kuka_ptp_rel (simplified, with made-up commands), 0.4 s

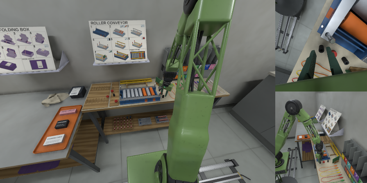R joints 16 26 131 -1 22 30, 605 -152 28, 1 -1 -100, 71 70 0, 32. Torso joints 553. Base. Camera 24 182 627, 74 -11 -66, -15 -99 0

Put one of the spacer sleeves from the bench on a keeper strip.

PTP_REL {A1 0.05, A2 2.03, A3 0.78, A4 -0.09, A5 -2.78, A6 0.05}
